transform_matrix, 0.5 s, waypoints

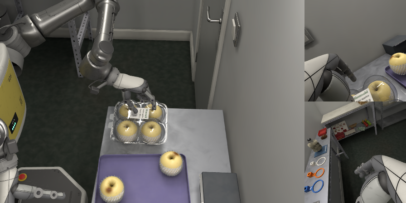R 355 -472 273, 76 -13 -64, -45 -82 -36, 104, tips 9 -10 133, 25 112 135, 7 113 135, -11 113 131. L 572 10 122, 32 -16 -93, -94 6 -34, 33, tips 13 -17 134, 16 -86 136, 6 -47 80, -11 -43 71. Base. Camera 579 -837 1023, 2 70 -71, 100 -2 0
right matrix: 0.476 -0.449 0.756 0.355 -0.559 -0.818 -0.133 -0.472 0.679 -0.359 -0.641 0.273; gripper: 0.104; thumb: 0.009 -0.010 0.133; index: 0.025 0.112 0.135; middle: 0.007 0.113 0.135; ring: -0.011 0.113 0.131
left matrix: -0.113 -0.940 0.323 0.572 -0.984 0.062 -0.164 0.010 0.135 -0.337 -0.932 0.122; gripper: 0.033; thumb: 0.013 -0.017 0.134; index: 0.016 -0.086 0.136; middle: 0.006 -0.047 0.080; ring: -0.011 -0.043 0.071
base: 0.000 0.000 0.000

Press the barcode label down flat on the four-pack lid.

right matrix: 0.477 -0.449 0.755 0.355 -0.559 -0.819 -0.134 -0.473 0.679 -0.358 -0.641 0.272
left matrix: -0.112 -0.938 0.327 0.588 -0.985 0.061 -0.164 0.009 0.134 -0.341 -0.931 0.118; gripper: 0.036; thumb: 0.013 -0.014 0.134
